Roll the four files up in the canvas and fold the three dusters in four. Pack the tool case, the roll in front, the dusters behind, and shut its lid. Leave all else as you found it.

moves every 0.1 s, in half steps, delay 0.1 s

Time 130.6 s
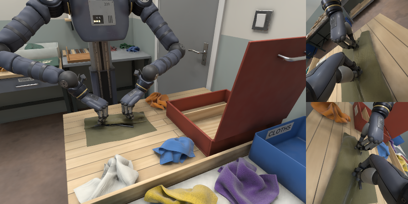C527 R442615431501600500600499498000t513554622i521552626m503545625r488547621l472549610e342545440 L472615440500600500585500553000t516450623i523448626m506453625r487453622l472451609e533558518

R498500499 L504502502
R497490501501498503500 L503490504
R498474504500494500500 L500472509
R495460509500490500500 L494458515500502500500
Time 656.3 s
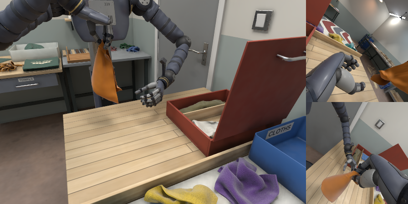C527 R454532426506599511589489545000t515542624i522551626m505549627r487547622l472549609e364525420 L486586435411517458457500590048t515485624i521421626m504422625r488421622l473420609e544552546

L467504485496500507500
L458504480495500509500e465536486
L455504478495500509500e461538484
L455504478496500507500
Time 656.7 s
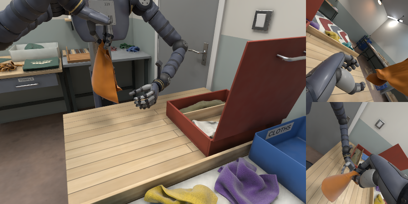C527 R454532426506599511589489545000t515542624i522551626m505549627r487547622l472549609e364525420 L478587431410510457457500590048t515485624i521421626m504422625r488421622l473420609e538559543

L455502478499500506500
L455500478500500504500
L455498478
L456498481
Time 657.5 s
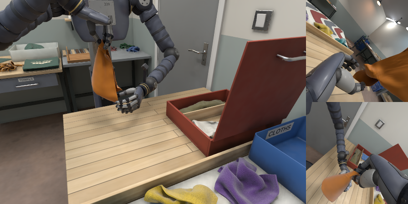C527 R454532426506599511589489545000t515542624i522551626m505549627r487547622l472549609e364525420 L462587423410507458457500591048t515485624i521421626m504422625r488421622l473420609e527567536

hold
hold
L498498499t500495500i500505500m500504500r500505500l500504500
L496498498i500506500m500505500l500505500
Lt500495500m500505500r500505500l500505500
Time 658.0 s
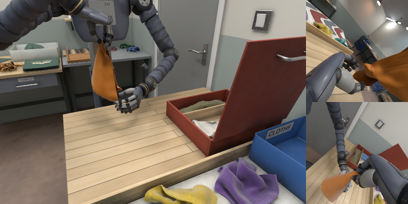C527 R454532426506599511589489545000t515542624i522551626m505549627r487547622l472549609e364525420 L462587423410507458457500590040t515481624i521426626m504426625r488426622l473423609e526567536

Lt500496500i500506500m500505500r500506500l500505500
Lt500496500i500506500m500505500r500506500l500505500
Li500506500m500505500r500506500l500505500
Lt500496500i500506500m500505500r500506500l500505500
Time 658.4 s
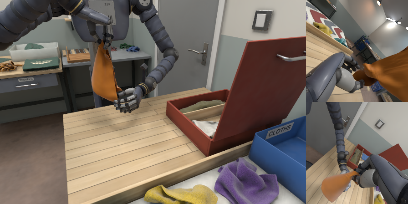C527 R454532426506599511589489545000t515542624i522551626m505549627r487547622l472549609e364525420 L462587423410507458457500590030t516477624i521433626m504431625r488432622l473429609e526567536

Lt499496500i500506500m500505500r500506500l500505500
Lt499496500i500506500m500505500r500506500l500505500
Lt500496500i500506500m500505500r500506500l500505500
Lt500495500i500506500m500505500r500506500l500505500
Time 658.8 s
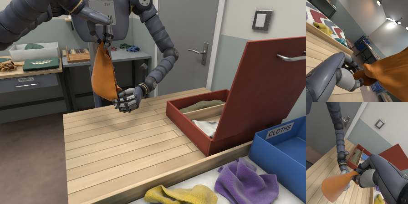C527 R454532426506599511589489545000t515542624i522551626m505549627r487547622l472549609e364525420 L462587423410507458457500590020t515473624i521439626m504437625r488439622l473435609e526567536

Lt500495500i500507500m500505500r500506500l500505500
Lt500495500i500507500m500505500r500506500l500505500
Lt500495500i500507499m500505500r500506499l500505500
Lt500495500m500505500r500505499l500505500
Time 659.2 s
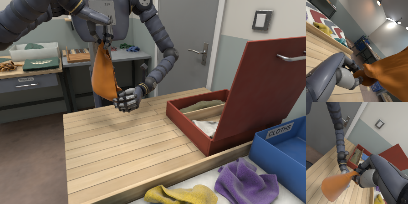C527 R454532426506599511589489545000t515542624i522551626m505549627r487547622l472549609e364525420 L462587423410507458457500590008t515468624i521447626m504443625r488446622l472441609e526567536

Lt500495500m500505500l500505500
Lt500495500i500504499m500505500r500505500l500505500
Lt500495500m500505500l500505500
Lt500494500m500506500l500505500
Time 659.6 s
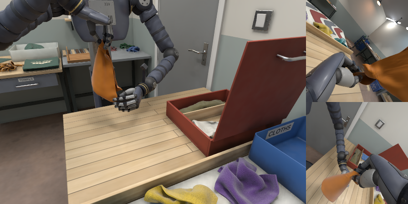C527 R454532426506599511589489545000t515542624i522551626m505549627r487547622l472549609e364525420 L462587423410507458457500590000t515463625i521450625m504449626r488452622l472448609e526567536

Lt500493499l500504500
Lt500494499i500501500m500502499
Lt501481494i499509497m501506497
Lt503469486i498517493m501509495
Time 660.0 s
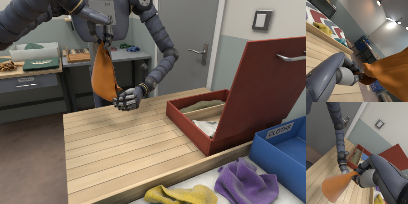C527 R454532426506599511589489545000t515542624i522551626m505549627r487547622l472549609e364525420 L462587423410507458457500590000t515461625i521449626m504451626r488453621l472451609e526567536

Lt505461479i498523489m501511494
Lm501511494
Lt505462479i496522489
hold
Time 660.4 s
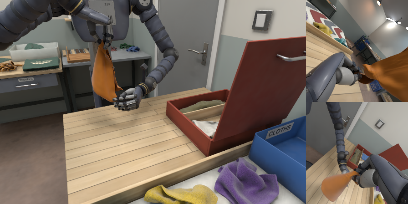C527 R454532426506599511589489545000t515542624i522551626m505549627r487547622l472549609e364525420 L462587423410507458457500590000t515459625i521449626m505452626r488453621l472451609e526567536

Lm500511494
hold
hold
hold
